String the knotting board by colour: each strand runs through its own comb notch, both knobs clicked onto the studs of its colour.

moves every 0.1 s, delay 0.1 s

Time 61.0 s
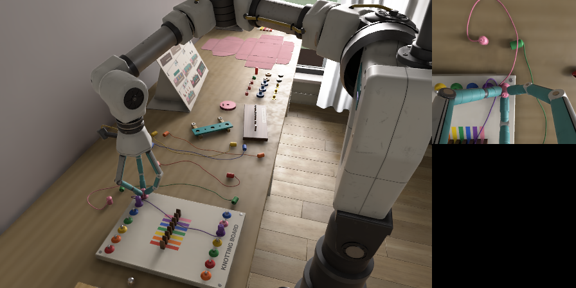C535 R455647404500600502572498570007t500490696i510506697m493505697e507543467

R500503499
R500499499
R501496499
R501496499
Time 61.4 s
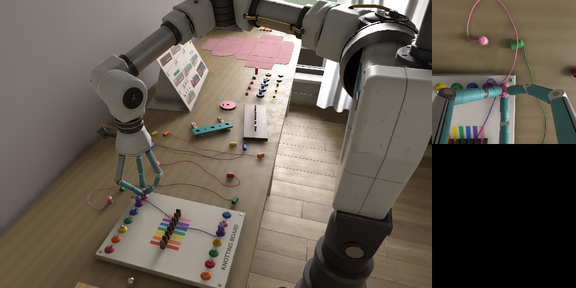C535 R454646404501600502572498570007t500490697i510506697m493505697e507543467

hold
hold
R501498499t500515495i480489491m519488491
R501499499t500505498i493496497m507496497
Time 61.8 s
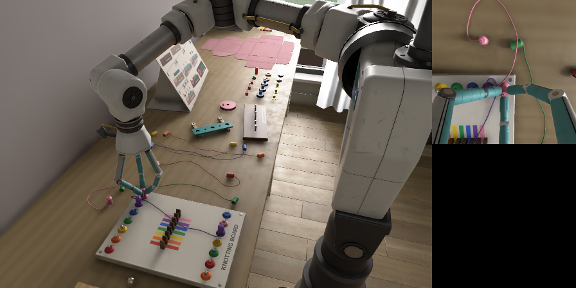C535 R455646404501600502572498570008t500490697i510506698m493505697e507543467

Rt500499500i501500500m500501500
R500498498
R500495498t500501500m501500500
R500491498t500501500i499500500m500500499
R498485498t500498500i501501500m499500500
R494482498499500500500t500498499m499500499
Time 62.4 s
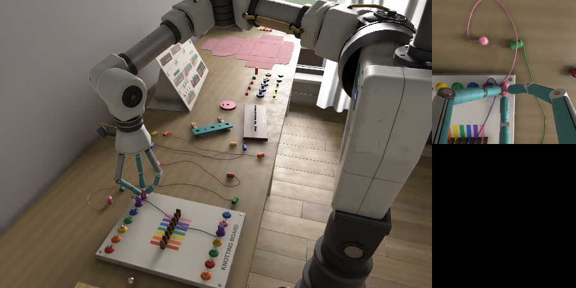C535 R454645404501600502572498570012t500488697i512507698m491507698e507543467

R482483497t500497501i503502501m495502501
R469485497t500497502i503502501m494503502
R456490494500500501500t500496502i503502501
R449497493t500497501i502501501m497501501
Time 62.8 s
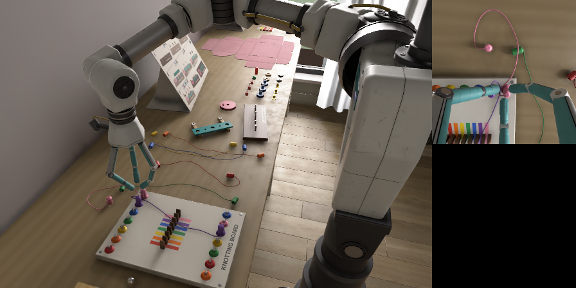C535 R450640404501600501572498570019t500484698i514508699m487508698e506541466

R453507494500500501500
R463515495t500499500i501500500
R476517497
R487516498
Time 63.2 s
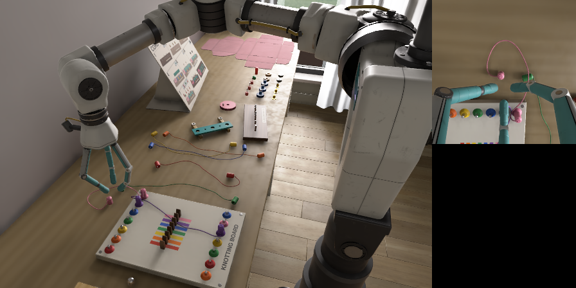C535 R435641402501600501572499570024t500481699i516509700m484509699e500545457

R495510499500500502500
R499506499
hold
hold
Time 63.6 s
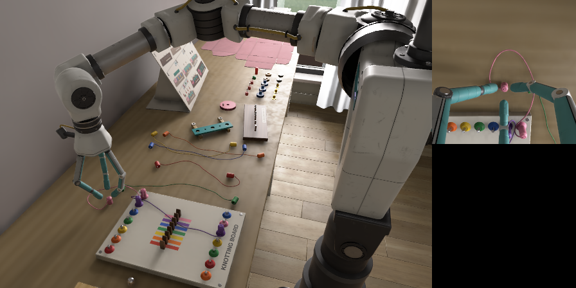C535 R431645402500600501572500570025t500481699i516509699m484509699e499548455

hold
hold
R501504499
R501509499t500502500i498499500m502499500
R501513500t500503499i495497498m505497498
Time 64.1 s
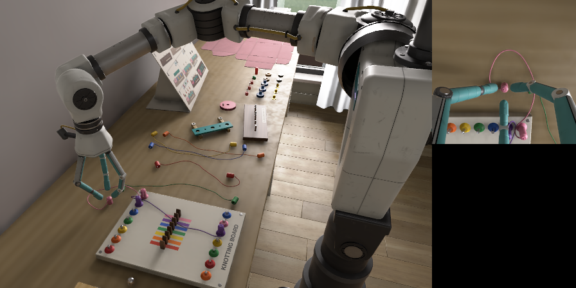C535 R431646402499600500572500570025t500481699i516509699m484509699e499548455

R500512499t500501500i499499500m501500500
R500509499t500503499i495497499m505497499
R500506499t500509497i489494496m511494496e499503498
R501504499t500501500i499500500m501499500e499500498
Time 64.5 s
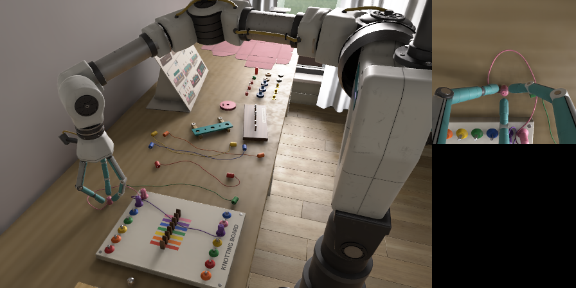C535 R431650402500600500572500570018t500484699i513507699m487507699e498551454

Rt500496502i505504502m495504502e499501499
Rt500494503i506504503m494505503
Rt500499501i501501501m500501501
Rt500505500i496498500m504497500
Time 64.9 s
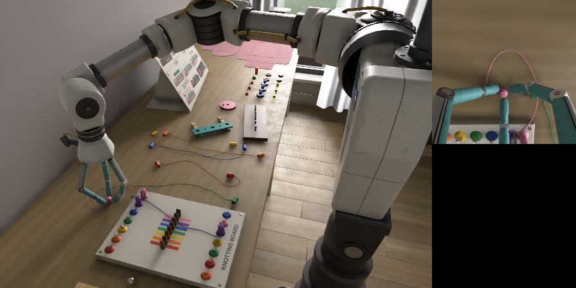C535 R431651402500600501572500570020t500483700i514508699m486509700e498551454

Ri495497500m505496500
Rt500505500i496497500m504497500
Rt500506498i493495497m508495497
Rt500513495i484491493m517491493
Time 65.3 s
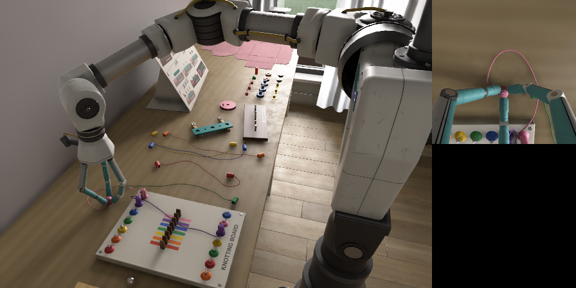C535 R431651402500600501572500570012t500488700i511506700m490506700e498551454

Rt500517493i479488490m521488490
R500497499i479488491m521488490
R501495499t500516494m521487490
R502491499
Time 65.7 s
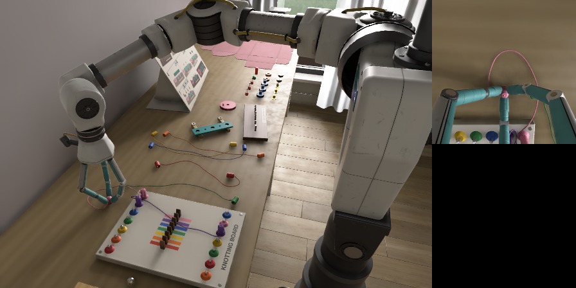C535 R431651402500600501572500570008t500490698i509506699m491505699e498551454

R504485498
R510475498
R518466498
R533468500
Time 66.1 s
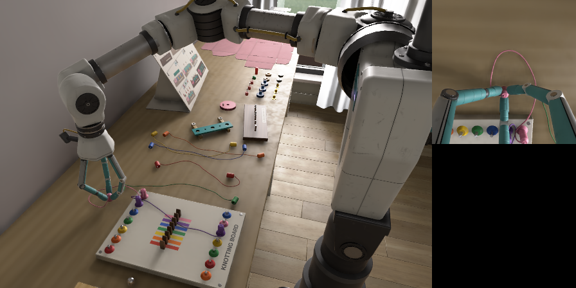C535 R432647402499600501572500570008t500490698i509506699m491505699e499548455

R547476501
R556487496
R559493489e518485522
R559498479
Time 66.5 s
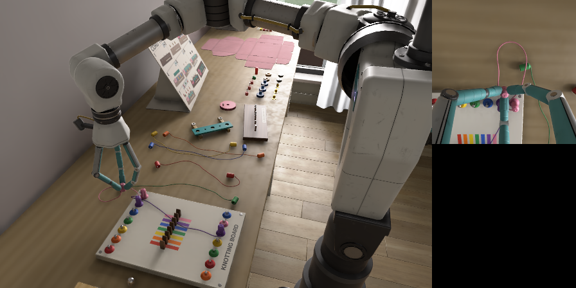C535 R445639402499600501572500570008t500490698i509506699m491505699e504541464

R558500471
R557502467
R555502466
R553501468
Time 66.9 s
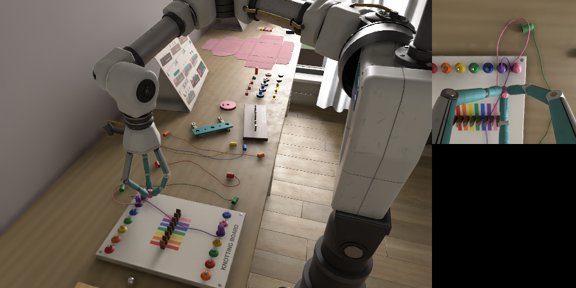C535 R463639395499600501572500570008t500490698i509506699m491505699e507538466

R549501471
R539501476e496496494
R529501482
R517500489
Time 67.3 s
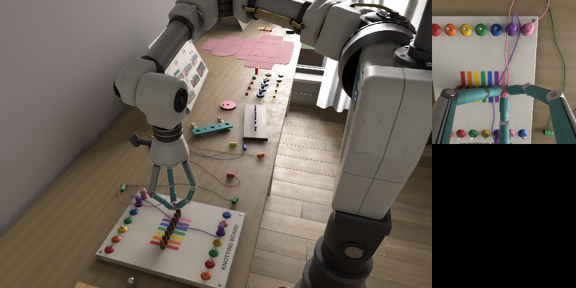C535 R479640386499600501572500570008t500490698i509506699m491505699e506536464

hold
R504499497499500499500
hold
hold
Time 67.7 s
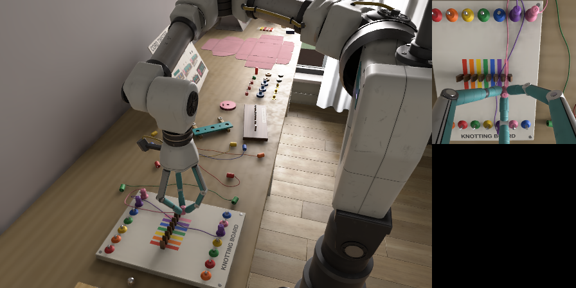C535 R483640383499600501572500570008t500490698i509506699m491505699e505536463

hold
R501500499
R504506499
R507512499
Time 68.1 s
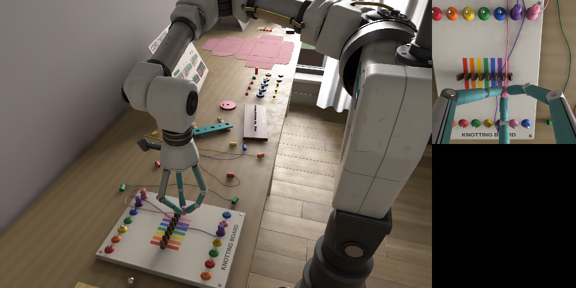C535 R483640383500600500572500570008t500490698i509506699m491505699e505536463

R510517498
R511517497
R514513496
R517507495
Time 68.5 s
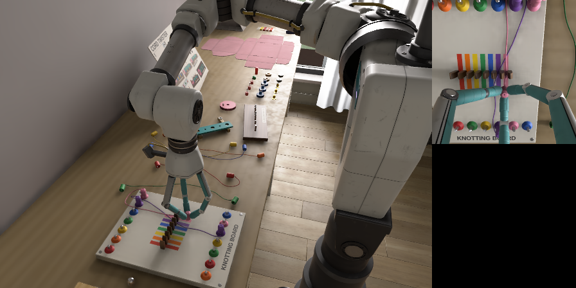C535 R486645383500600500572500570008t500490698i509506699m491505699e505539463

R520501496501500500500
R523495497
R530491499501500499500
R537489499501500499500e504490504
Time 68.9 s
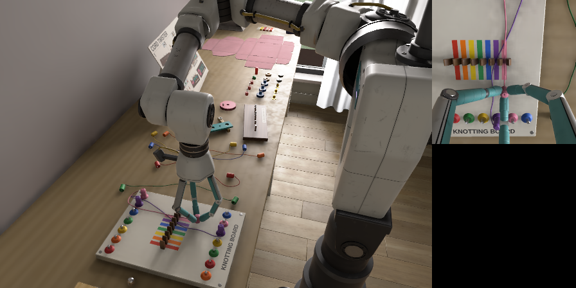C535 R492646382500600500572500570008t500490698i509506699m491505699e504539463

R539490498
R536493497501500499500
R527495496501500498500
R518498497
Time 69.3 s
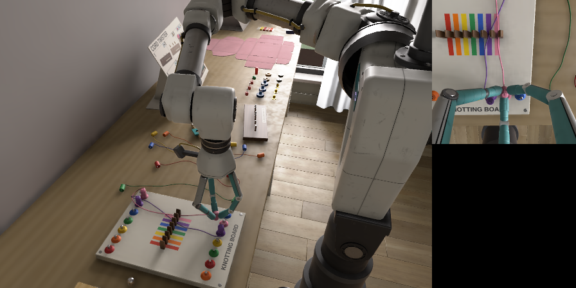C535 R504643382501600501572499570008t500490698i509506699m491505699e505536463

R510499497
R505499498501500499500
hold
hold
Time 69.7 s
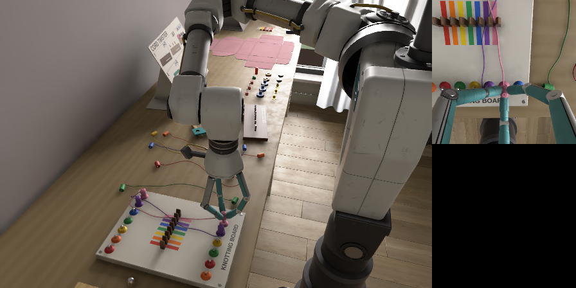C535 R508643382502600502572497570008t500490698i509506699m491505699e504536462

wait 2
R500501498
R500502498t500522491i472483486m529483485
R501503498501500500500t500523490i470482484m531482484
R501504499
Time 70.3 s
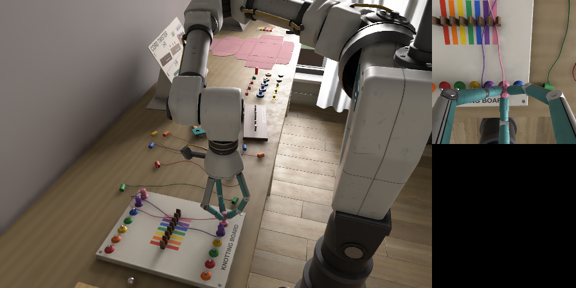C535 R507643382502600502572497570008t500490698i509506699m491505699e504537462

R501505499
R500505499
R500506499
R500508499
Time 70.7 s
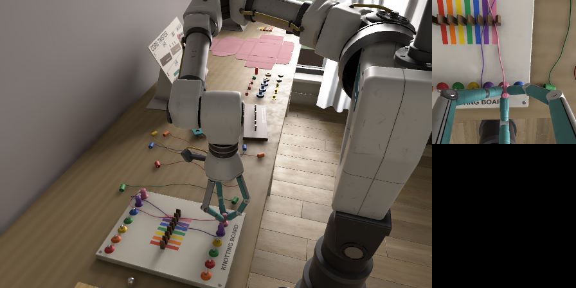C535 R508645382502600503572496570007t500491698i509506699m491506699e503537461

R500510500
R500512500
R500513500
R500514500
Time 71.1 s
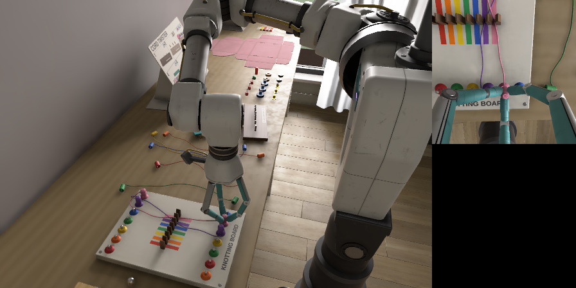C535 R508646382502600503572496570007t500492697i509507699m491506699e503539461

R501512501
hold
R501507500
R501502499
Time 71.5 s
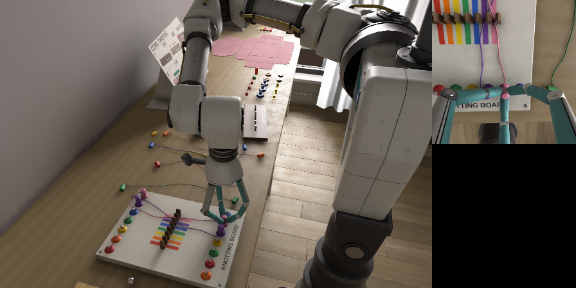C535 R508647382502600503572496570007t500491697i509506698m492506699e503539461

R501498499
R501496499
R501496499
hold
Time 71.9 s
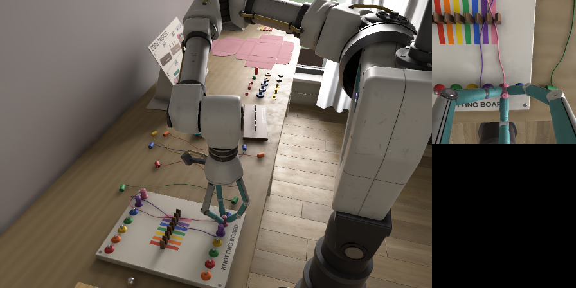C535 R508647382503600503572496570007t500491698i509506698m492505699e503539461

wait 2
R500499499t500512496i484491494m516491493
Rt500500499i499500500m501500500
Rt500499500i501500500m499500500
Rt500499500i501500500m499500500
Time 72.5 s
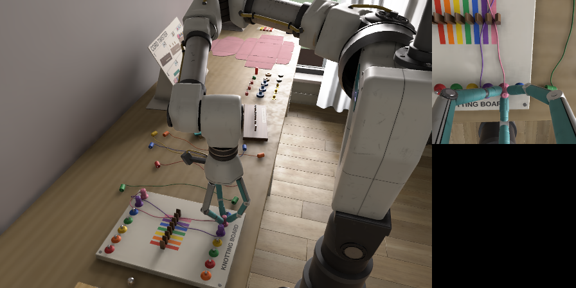C535 R508646382503600503572496570010t500489698i510507699m490506700e503539461

R500495498t500499500i501501499m499501499
R501491499501500501500t500501499i500500499m501500499e501490499
R501483499505502500500t500495500i504502500m495503500
R502477503511504499500t500494501i505502501m494503500
R505474516515507499500t500494502
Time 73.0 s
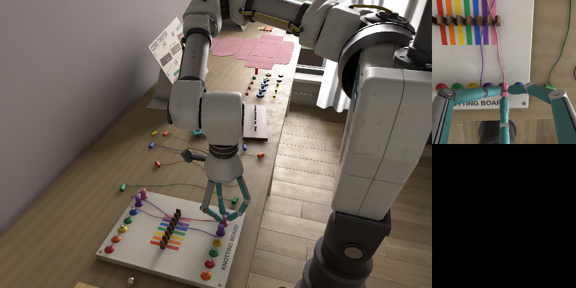C535 R508644382502600504572496569014t500487698i512508699m488507699e503537460

R508476532517507499500m498501500
R513483552518508499500i501500500
R516490567518508499500t500499500i501500500e519482520
R518496576518508499500e524485527
